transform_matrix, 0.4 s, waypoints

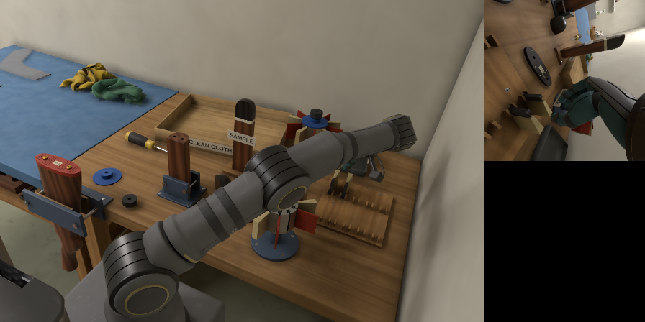R 594 -197 90, 48 0 -87, 2 100 1, 24, tips 12 21 105, 18 57 106, 3 58 106. Base. Camera -220 -282 636, 75 32 -58, 44 -90 6
matrix: -0.875 0.017 0.485 0.594 0.019 1.000 -0.002 -0.197 -0.485 0.008 -0.875 0.090; gripper: 0.024; thumb: 0.012 0.021 0.105; index: 0.018 0.057 0.106; middle: 0.003 0.058 0.106
base: 0.000 0.000 0.000

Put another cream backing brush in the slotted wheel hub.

matrix: -0.865 0.012 0.502 0.598 0.012 1.000 -0.004 -0.199 -0.502 0.003 -0.865 0.076; thumb: 0.013 0.020 0.105; middle: 0.004 0.058 0.106
